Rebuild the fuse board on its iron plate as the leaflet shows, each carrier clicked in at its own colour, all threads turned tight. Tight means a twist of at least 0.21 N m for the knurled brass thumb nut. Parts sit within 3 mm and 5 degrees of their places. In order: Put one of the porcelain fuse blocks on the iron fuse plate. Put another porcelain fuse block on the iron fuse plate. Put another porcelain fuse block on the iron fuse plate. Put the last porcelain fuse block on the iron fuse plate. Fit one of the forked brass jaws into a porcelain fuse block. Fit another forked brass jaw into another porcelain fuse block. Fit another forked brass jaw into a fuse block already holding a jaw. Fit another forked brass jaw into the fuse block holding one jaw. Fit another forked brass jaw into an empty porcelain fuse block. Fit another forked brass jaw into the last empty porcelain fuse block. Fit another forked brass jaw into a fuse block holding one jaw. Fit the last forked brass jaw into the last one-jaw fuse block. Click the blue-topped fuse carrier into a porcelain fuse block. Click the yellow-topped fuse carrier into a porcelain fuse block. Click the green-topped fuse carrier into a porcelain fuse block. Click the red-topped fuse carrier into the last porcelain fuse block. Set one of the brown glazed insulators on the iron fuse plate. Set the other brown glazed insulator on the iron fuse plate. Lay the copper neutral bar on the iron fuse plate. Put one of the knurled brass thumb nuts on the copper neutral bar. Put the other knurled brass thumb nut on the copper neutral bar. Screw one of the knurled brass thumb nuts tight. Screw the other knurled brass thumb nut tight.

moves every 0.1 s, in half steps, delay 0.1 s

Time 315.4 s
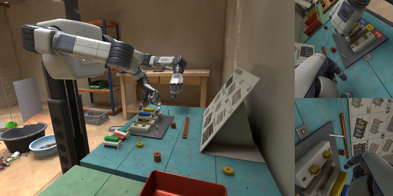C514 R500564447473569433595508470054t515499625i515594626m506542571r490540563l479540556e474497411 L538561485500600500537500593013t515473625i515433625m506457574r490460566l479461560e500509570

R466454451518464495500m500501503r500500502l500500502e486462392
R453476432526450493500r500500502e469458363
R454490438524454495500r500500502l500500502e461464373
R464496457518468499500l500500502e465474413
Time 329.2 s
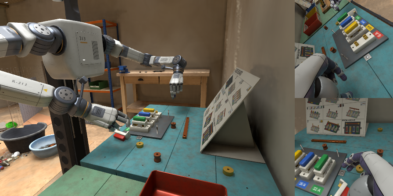C514 R466565401527569567593500463078t515500624i523593625m506593626r490540566l479539559e367495340 L538561485500600500537500593013t515473625i515433625m506457574r490460566l479461560e501508570

R486522493510520496500
R486522493510522496500
R486522493510522496500e476520513
R488520492510522496500e479522515
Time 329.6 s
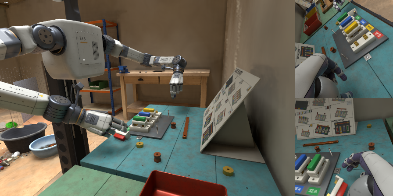C514 R464569399538564567587500451078t515500624i523593625m506593626r490540566l479539559e362500343 L538561485500600500537500593013t515473625i515433625m506457574r490460566l479461560e501508570

R488522492512522494500e471530521
R486522495510520494500e467532523
R490512496506512496500
hold
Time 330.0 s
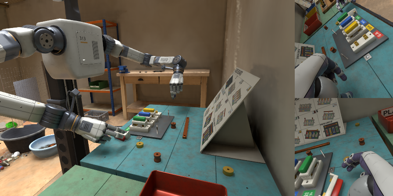C514 R462573398549558565580500439078t515500624i523593625m506593626r490540566l479539559e357505347 L538561485500600500537500593013t515473625i515433625m506457574r490460566l479461560e501508570

hold
hold
R511502514
R519502527500498500500e506534510
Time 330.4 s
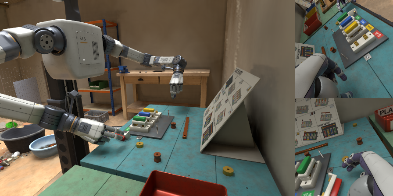C514 R462573398550557565579500439078t515500624i523593625m506593626r490540566l479539559e357506347 L538561485500600500537500593013t515473625i515433625m506457574r490460566l479461560e501508570

R530504539
R532510541500498500500
R523522529
R508534512
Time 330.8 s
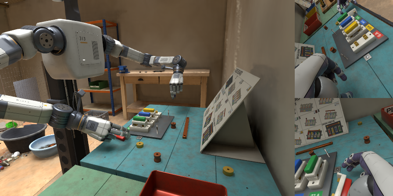C514 R467574405549557566580500440078t515500624i523593625m506593626r490540566l479539559e360516350 L538561485500600500537500593013t515473625i515433625m506457574r490460566l479461560e501508570

R500532504
R500524500
R500512500
hold
